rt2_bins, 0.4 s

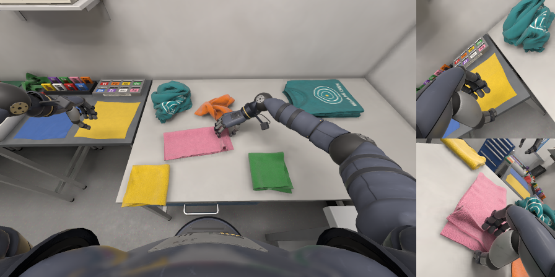R 539 -82 840, -3 18 -98, -15 97 19, 42, tips 15 18 124, 21 76 125, 4 76 125, -12 76 121, -27 78 109. L 484 430 1002, 0 0 -100, -100 0 0, 31, tips 15 -24 124, 21 -70 125, 4 -70 125, -12 -71 121, -28 -73 109. Base. Head 0 56. Camera 121 0 1428, 56 0 -83, 0 -100 0

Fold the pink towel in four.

0 128 128 128 136 130 128 255 131 161 114 127 108 122 129 115 125 128 124 128 128 124 128 128 128 128 128 128 128 173 128 128 128 128 128 128 128 128 128 128 128 128 128 128 128 128 128 128 128 128
